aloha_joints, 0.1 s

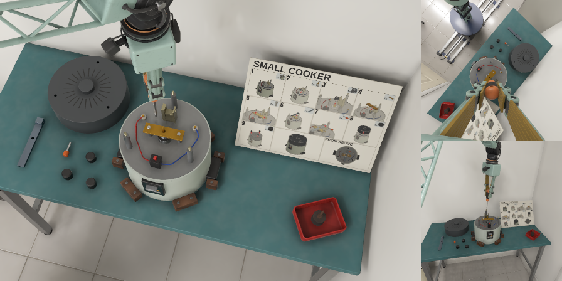R joints 33 30 88 6 61 -157, 719 -413 1195, 6 7 -100, 85 52 8, 32. Torso joints 146. Base. Camera 168 -679 2141, 43 10 -90, 24 -97 0
[0.576, 0.521, 1.543, 0.099, 1.066, -2.744, 0.18, 0.146, 0.000, 0.000, 0.000]

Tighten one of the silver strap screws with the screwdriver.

[0.517, 0.522, 1.560, 0.025, 1.058, -2.863, 0.00, 0.146, 0.000, 0.000, 0.000]
